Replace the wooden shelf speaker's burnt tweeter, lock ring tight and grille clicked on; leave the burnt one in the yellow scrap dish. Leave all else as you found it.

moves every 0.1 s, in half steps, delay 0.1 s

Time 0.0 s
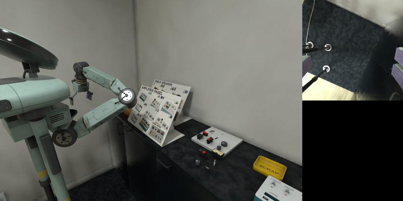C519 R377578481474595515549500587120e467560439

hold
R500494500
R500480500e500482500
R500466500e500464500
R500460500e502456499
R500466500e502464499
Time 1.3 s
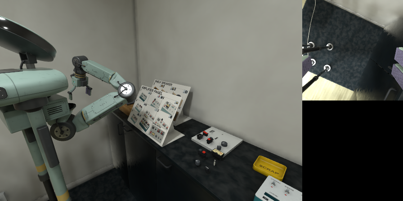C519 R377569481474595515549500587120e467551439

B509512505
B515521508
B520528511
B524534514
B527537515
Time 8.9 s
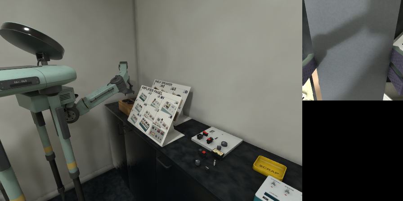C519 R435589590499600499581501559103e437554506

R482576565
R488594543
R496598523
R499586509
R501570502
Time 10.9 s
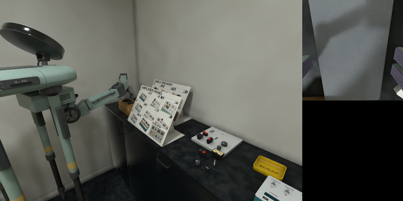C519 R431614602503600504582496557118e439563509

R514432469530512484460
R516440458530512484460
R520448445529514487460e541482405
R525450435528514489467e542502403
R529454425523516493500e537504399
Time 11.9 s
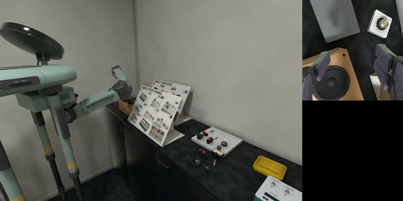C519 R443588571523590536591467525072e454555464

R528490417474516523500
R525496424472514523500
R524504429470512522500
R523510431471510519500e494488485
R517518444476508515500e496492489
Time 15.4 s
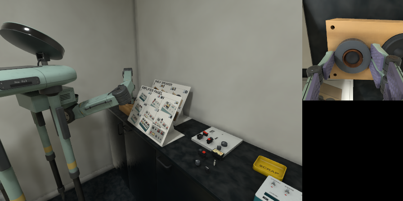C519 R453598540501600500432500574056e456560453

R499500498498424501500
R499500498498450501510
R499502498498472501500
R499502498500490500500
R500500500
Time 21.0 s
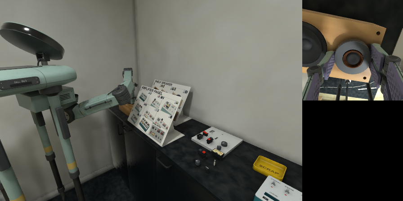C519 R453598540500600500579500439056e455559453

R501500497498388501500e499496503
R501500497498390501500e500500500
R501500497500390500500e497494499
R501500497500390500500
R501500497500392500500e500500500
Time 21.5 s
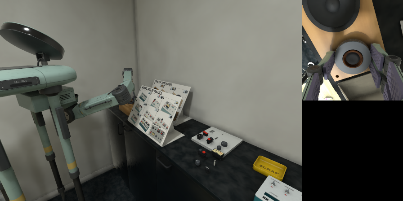C519 R453598540500600500589500545056e455560453

R502500499500392500500e499496498
R502500499500392500500
R502500499500392500500e500498500
R502500499500390500500
R502500499500392500500e497494499
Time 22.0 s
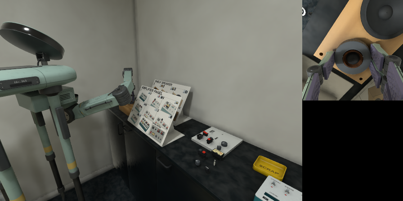C519 R453598540500600500520500598056e456560453

R502500499500392500500e497492497
R502500499500390500500
R500500500500392500500e500498500
R500500500500396500500e497492499
R500500500500418500500
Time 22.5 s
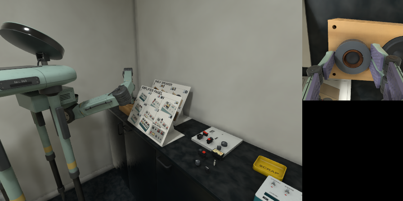C519 R453598540500600500422500562056e455559453

R500500500500446500510
R500500500500472500500
R500500500500488500500
hold
R500500500500508500500
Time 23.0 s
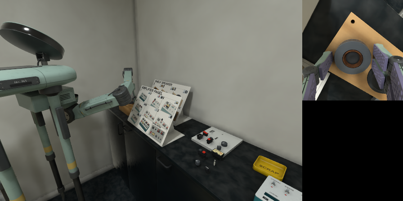C519 R453598540500600500405500530066e456561453

R500500500499546498500
R500500500499586498500
R500500500500606500500
R500500500501610502500
R500500500500612500500
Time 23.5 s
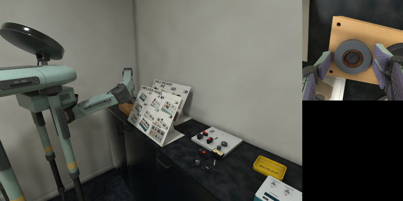C519 R453598540500600499432501573066e455557452

R500498500500610500500e482458492
R500498500502610499500e492482495
R502500499502610499500
R500502500500610500500e502502499
R500500500500610500500e501500502
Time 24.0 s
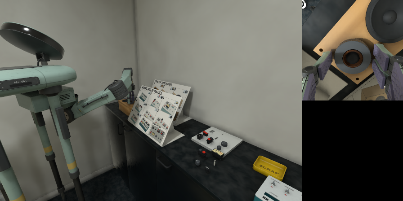C519 R453598540500600500527500596066e452550451

R498500501500610500500e503506501
R500500500500610500500e500502500
R500500500500610500500e502504499
R500500500500610500500e502502499
R500500500500610500500e497494499
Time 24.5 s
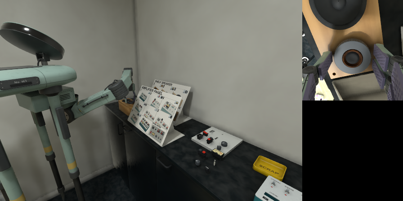C519 R453598540500600499599500517066e452551451

R500500500500608500500e499500498
R500500500500610500500e499500498
R500500500500610500500e502504499
R500500500499608498500e500500500
R500500500499610498500e503506501
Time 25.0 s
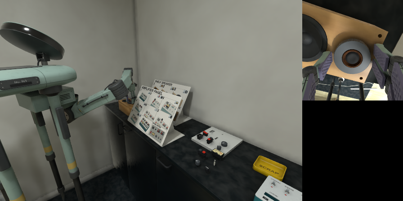C519 R453598540500600500574500433066e452550451

R500500500500608500500
R500500500500610500500e499500498
R500498500500610500500e499498498
R500500500500612500500e504508500
R500500500500610500500e499498498
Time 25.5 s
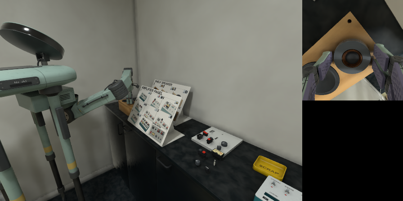C519 R453598540500600500472500404066e452550451

R498502501500604500500
R500500500499582498500e493484498
R500498500499552498482e505512502
R500500500500528500500
R500502500501512502500
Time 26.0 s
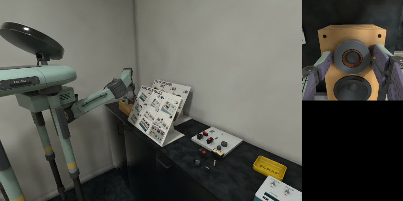C519 R453598540500600499415500447065e452550451

R500500500
R500500500500500500500
hold
hold
hold
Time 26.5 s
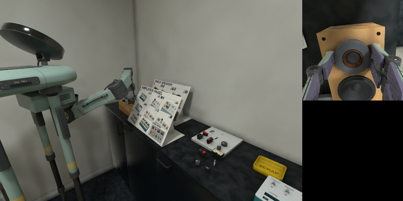C519 R453598540500600500414500450056e452550451

hold
R500500500500454500500
R500500500500410500500
R500500500500392500500e518542508
R499500498500394500500
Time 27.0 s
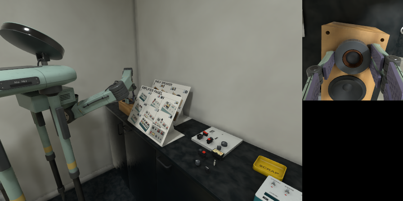C519 R453598540500600500435500424056e453553451

R499500498500394500500
R499500498500392500500e503510503
R499500498500390500500e500500500
R499500498500390500500e501502502
R499500498500392500500e498494501
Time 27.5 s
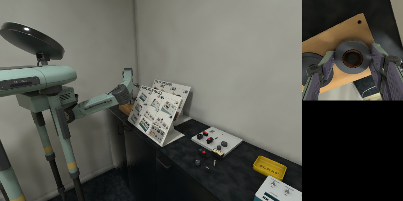C519 R453598540500600500528500404056e455559453

R499500498500392500500
R499500498500390500500e500500500
R499500498498388501500e498496501
R499500498500390500500e500500500
R501500497500392500500e497492499
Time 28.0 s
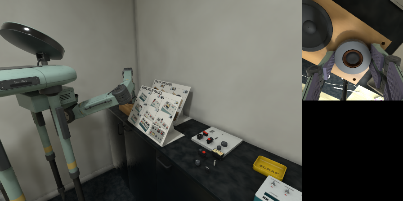C519 R453598540500600500596500473056e455559453

R501500497498392501500
R501500497500390500500e500500500
R501500497500390500500e500498500
R499500498500390500500e501500502
R502500499500392500500e498494501
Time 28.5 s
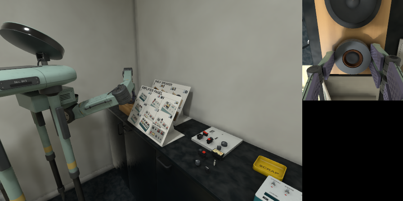C519 R453598540500600500568500574056e456559453

R502500499500392500500
R502500499499390498500e500500500
R502500499499390498500e498496501
R502500499500392500500
R500500500500400500500e498494501
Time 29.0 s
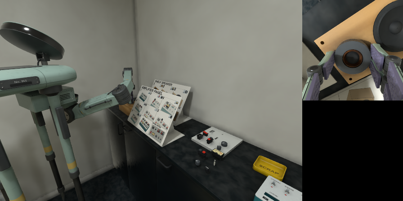C519 R453597540500600500473500596056e456560453

R500496500500438500500
R500494500500478500500e495484498
hold
R500498500
hold
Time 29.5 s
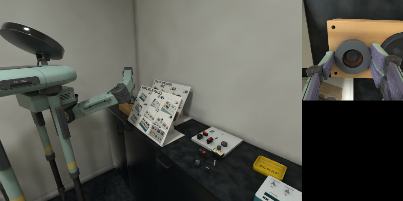C519 R453597540500600500439500580056e455557453

hold
R493482505500502500500
R484466515500508500500
R460470536499520498500
R438482557499530498500
R428494565500534500500
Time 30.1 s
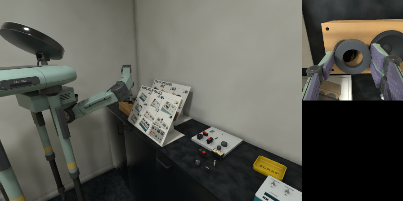C519 R449592544500600500446500584056e454554457

R430500563501536502500
R433504561502538499500
R436506558502538499500
R438510556501536502500e487504563
R439514555501536502500e490518566
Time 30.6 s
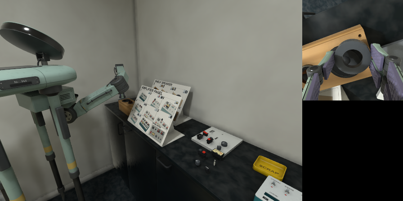C519 R431592560501600499477501597056e449547474

R442520556502536499500
R441526554502538499500
R444536549502538499500e485518557
R447550548502538499500e491536557
R460570536500536500500
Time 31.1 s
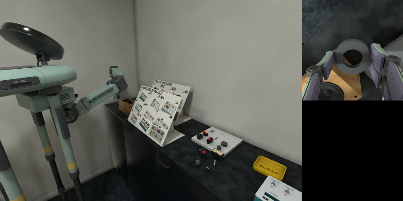C519 R415598575501600499511501599056e444550491

R473580525501534502500
R486578514503530501500
R493568505502524499500
R498550501502516499500
R500532500501510502500
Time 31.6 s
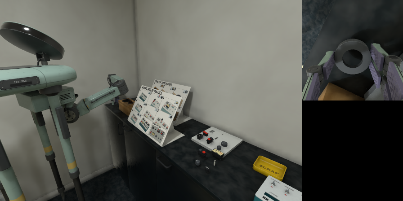C519 R408617581501600499539500592056e444559499

R501516497
hold
R500500500
hold
R500500500500500500514
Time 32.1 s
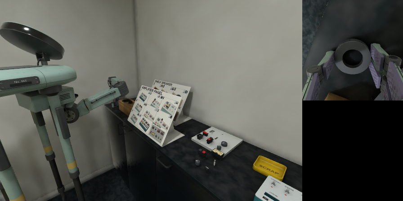C519 R408622581500600500543500590056e445561499

hold
R501498502
hold
hold
hold
R499478498505502496500
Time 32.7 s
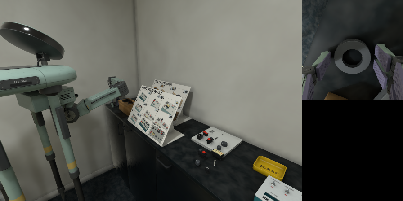C519 R408621581500600500543500590070e445561499

R501456497511506494500
R502444495518512491500e505472468
R505448492526516488500e515490460
R509454484529518487500e521500454
R511456479531518486473e525512452
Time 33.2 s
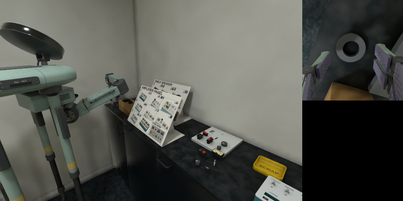C519 R408611580507599512550486586070e446556493

R514458475532518488500e521504447
R516462475530518489500e515490443
R519464471531520491500
R520466469531520492500
R525470465530520495500
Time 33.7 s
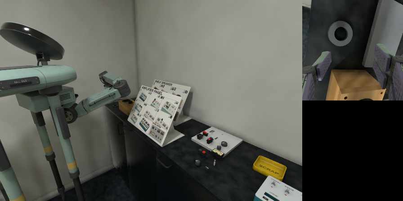C519 R413599573523589540561455565063e452555474

R526470462528520496500
R531470458530522499500
R538470454529524502500
R547472450526528505500
R553474448519528510500
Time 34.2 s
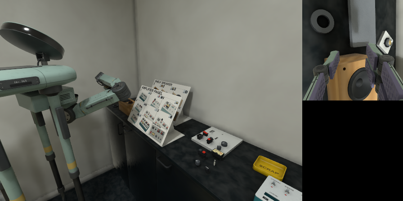C519 R420592563533576556570441540043e454556457

R559478446512530515500
R564482444504532518500
R566486449497532520500
R568490453493530520500
R571496456488530519500
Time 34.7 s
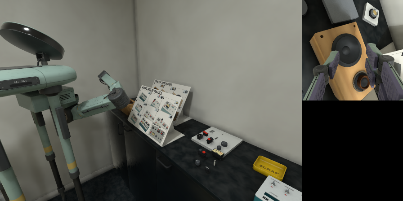C519 R438586547538577551586451510043e454560437

R568502464486526518500
R557510474487522516500
R542514482494524513500
R522510492512550521500e502504499
R507504497529578532500e501504504
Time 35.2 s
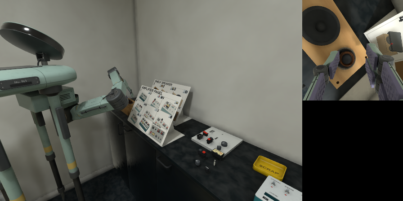C519 R453587540536586536593465491043e453561434

R500502500538592537500
R500500500537590535500
R500500500523556521500
hold
R500500500501504502500
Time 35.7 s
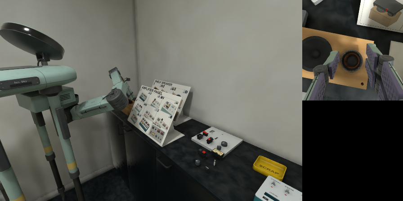C519 R453588540536587535571499430043e453560434

hold
hold
R500516500
R500532500
R500536500
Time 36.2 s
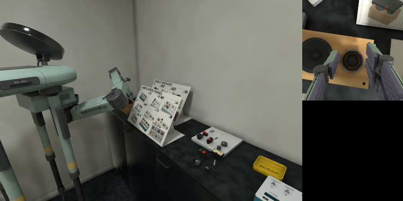C519 R453589540536587534570500429043e453561435

R500528500
R500518500
R500510500502498499482
hold
R500502500500500500500
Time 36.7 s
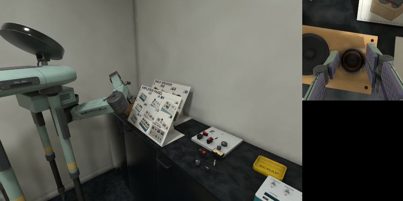C519 R453596540536586535571500429041e454564433

hold
hold
hold
R502476499500500500493
R502452493500502500504
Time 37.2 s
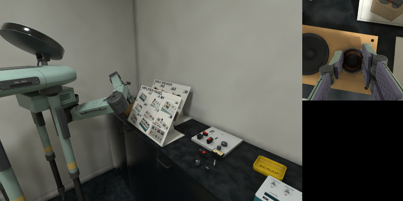C519 R453595540536587535570500429030e454563433

R507434467502508495500
R514430439505514490500
R517430425508518486500
R517432421510520486500
R517432421510520486500
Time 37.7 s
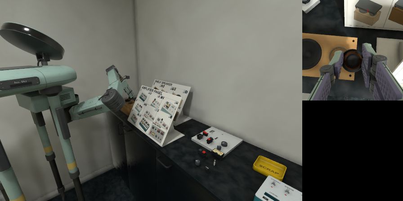C519 R456580529544583535564498423030e449558424

R518432423510520486500e468494444
R516434430508518488500
R515436437508516488500
R511442451507512491500
R510452464506508493500
